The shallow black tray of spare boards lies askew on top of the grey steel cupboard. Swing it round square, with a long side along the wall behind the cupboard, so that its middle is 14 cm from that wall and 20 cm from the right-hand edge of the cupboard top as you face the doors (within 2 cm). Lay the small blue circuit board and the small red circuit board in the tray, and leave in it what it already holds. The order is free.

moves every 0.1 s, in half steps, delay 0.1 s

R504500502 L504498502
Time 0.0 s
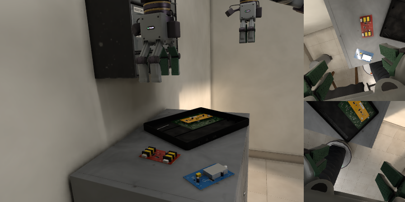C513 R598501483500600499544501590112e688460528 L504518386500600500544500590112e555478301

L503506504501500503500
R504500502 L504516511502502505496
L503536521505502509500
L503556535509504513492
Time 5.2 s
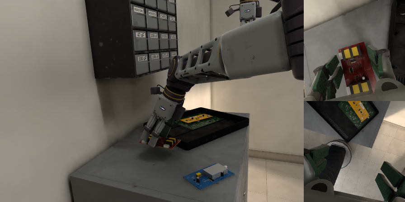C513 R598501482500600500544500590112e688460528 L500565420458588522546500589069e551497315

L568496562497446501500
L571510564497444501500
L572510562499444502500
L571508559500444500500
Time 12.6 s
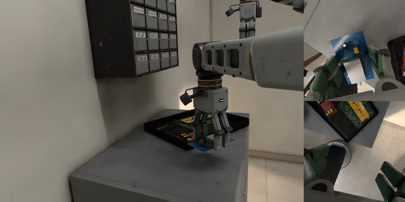C513 R598501483500600499544500590112e688460528 L538565400500600500450500587069e555505302

L539504597502498501500
L541504598502498501500
L541504598
L540504600501498503500
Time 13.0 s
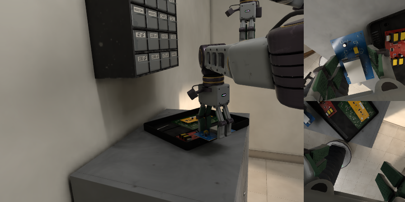C513 R598501483500600500544500590112e688460528 L546566420500600500448500585069e552507321

L538504599501496503500
L540504600
L540504600502498501500
L540504600502498501500
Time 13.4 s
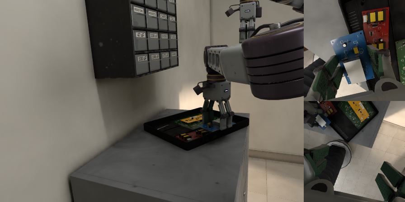C513 R598501483500600500544500590112e688460528 L555567444500600499446500584069e554509347

L537504594502496501500
L534504586
L526502566
L518500545
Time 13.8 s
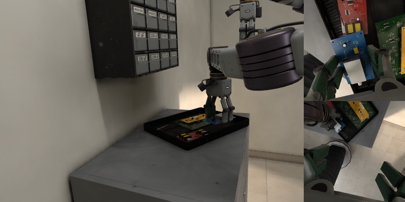C513 R598501483500600500544500590112e688460528 L562569463500600499445501583069e559509365

L507498521
L504498506
hold
hold
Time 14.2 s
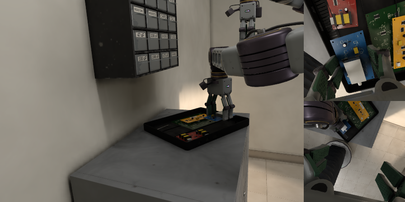C513 R598501483500600499544500590112e688460528 L563569467500600500445500583069e561509367

L504516502500498500500
L504534502
L504546502500498500500
L504548502
